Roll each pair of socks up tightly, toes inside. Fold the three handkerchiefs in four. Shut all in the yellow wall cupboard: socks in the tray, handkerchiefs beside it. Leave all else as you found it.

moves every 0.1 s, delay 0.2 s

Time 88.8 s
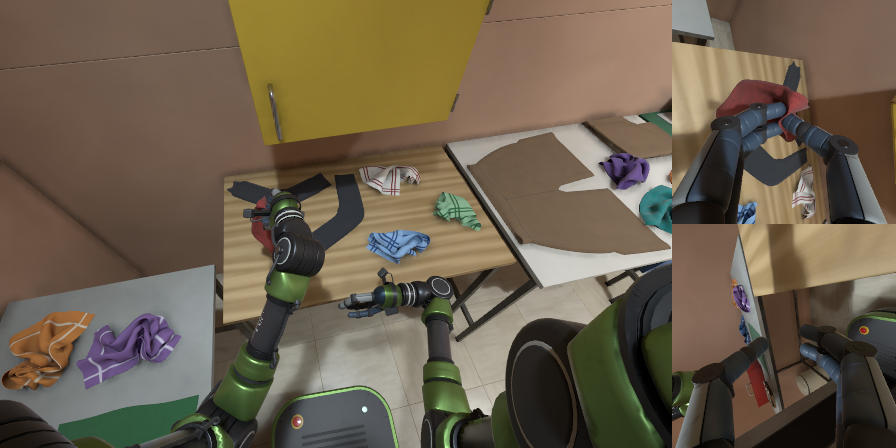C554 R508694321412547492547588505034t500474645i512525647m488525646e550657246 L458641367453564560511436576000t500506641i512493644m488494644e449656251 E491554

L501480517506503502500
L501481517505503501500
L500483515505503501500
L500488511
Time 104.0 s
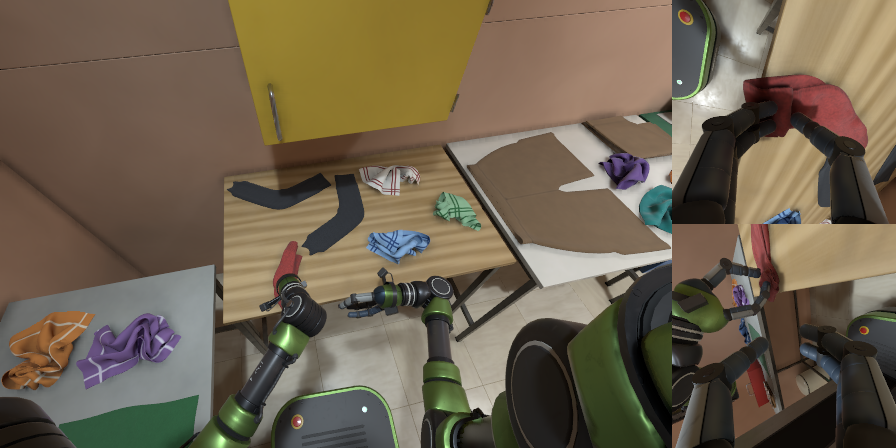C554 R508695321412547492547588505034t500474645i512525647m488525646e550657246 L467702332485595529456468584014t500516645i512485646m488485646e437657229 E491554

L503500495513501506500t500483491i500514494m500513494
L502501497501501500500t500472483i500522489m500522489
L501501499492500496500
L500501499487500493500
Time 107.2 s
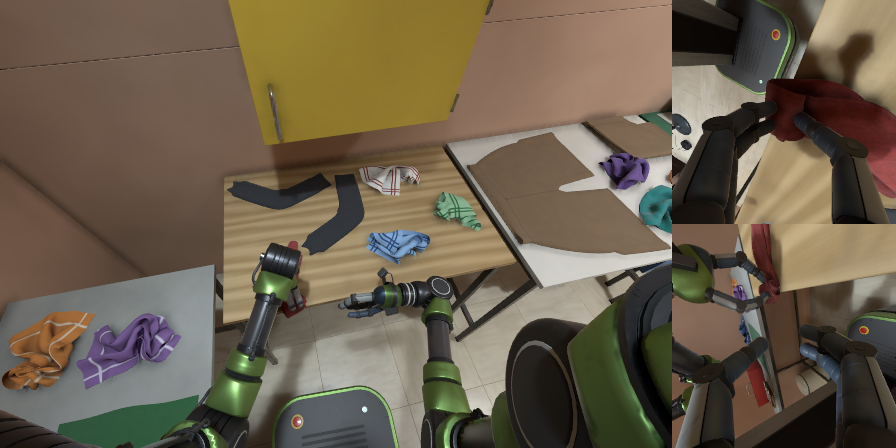C554 R508694321412547492547588505034t500474645i512525647m488525646e550657246 L469703329514595471456532584021t500521646i512483647m488483647e445657248 E491554

L501499495498501499500t500506500i500495500m500495500
L501499493499502500500
L502499493500503500500t500506500i500495500m500495500
L502499492500503500500t500504500
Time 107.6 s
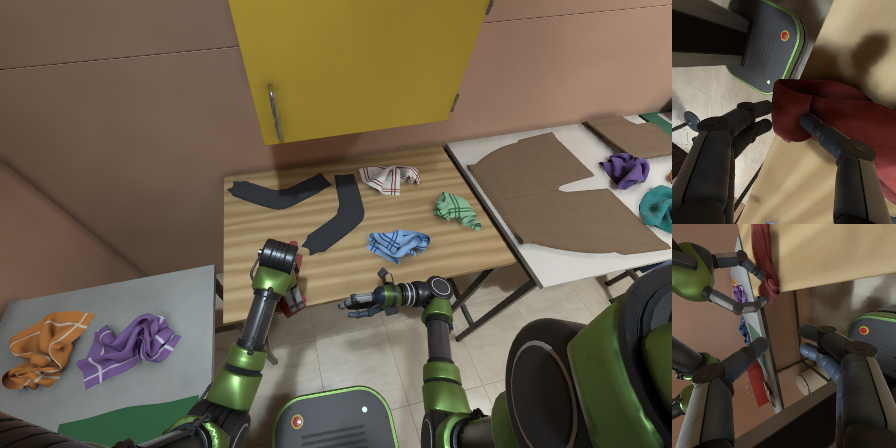C554 R508695321412547492547588505034t500474645i512525647m488525646e550657246 L469702328516593467457537583032t500527646i512479647m488479647e446657250 E491554

L502499493t500505499i500495500m500495500
L502499492500502500500
L501498493500502500500t500504500i500495500m500495500
L502498492500503499500t500503500m500497500
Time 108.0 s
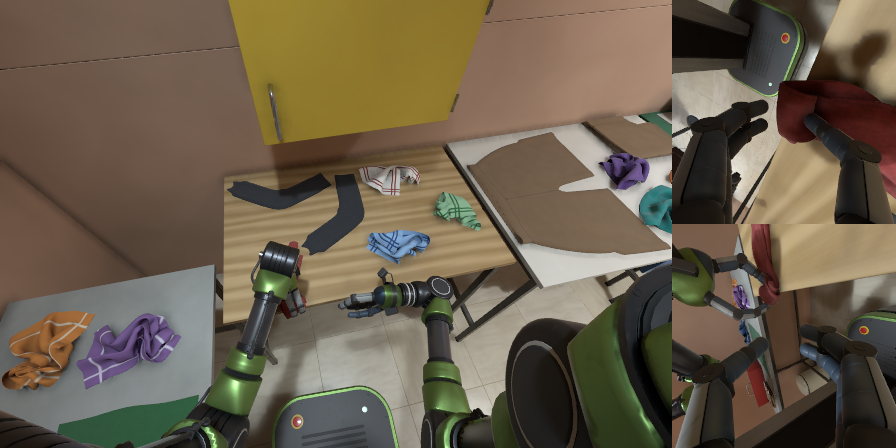C554 R508694321412547492547588505034t500474645i512525647m488525646e550657246 L470702326515593466460537584042t500532645i512474647m488474647e445657248 E491554

L502499492502503500500t500501500
L502501492509503503500
L502503492516503507500t500498500
L501505491521503509500
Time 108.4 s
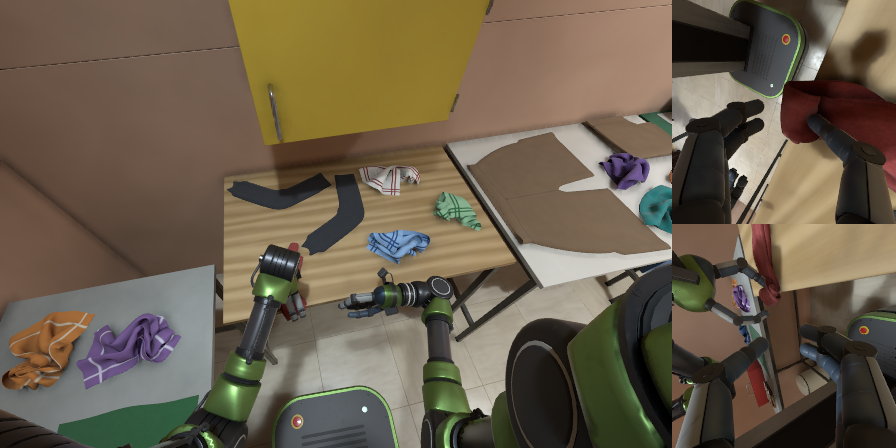C554 R508694321412547492547588505034t500474645i512525647m488525646e550657246 L471702324514593467463536585048t500535645i512470647m488470647e445657246 E491554

L502505491522503509500t500499501i500498500m500498500
L502506491523503509500
L502506492523503508500
L501507491523503509500
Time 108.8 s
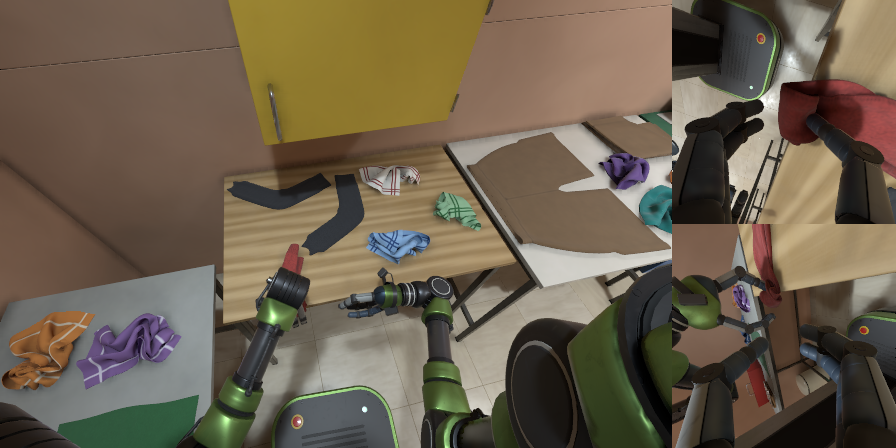C554 R508694321412547492547588505034t500474645i512525647m488525646e550657246 L471703322504599488463513592048t500534645i512469647m488470647e441657235 E491554

L501506492522503508500
L501506494521502508500
L500506496521502507500t500499500
L500507498521501507500t500499499
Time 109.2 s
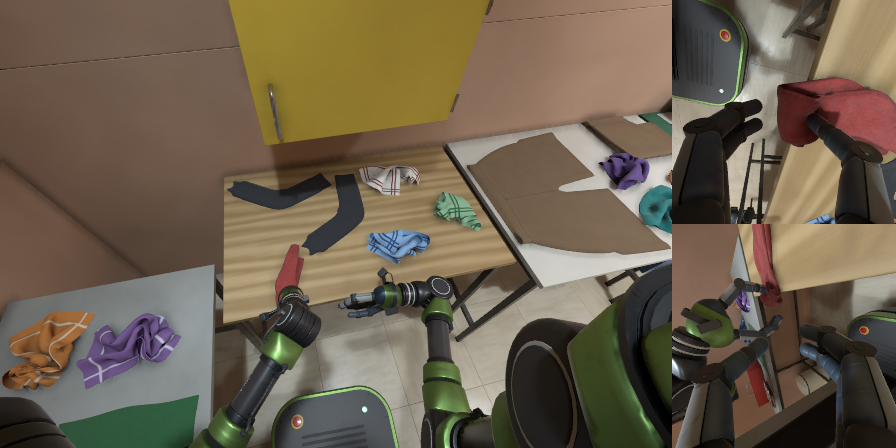C554 R508694321412547492547588505034t500474645i512525647m488525646e550657246 L471705320494599514466485593049t500534646i512468647m488469647e434656225 E491554

L500507498520501507500t500498499
L500506499520501507500
L500506499520501507500
L500506499520501507500
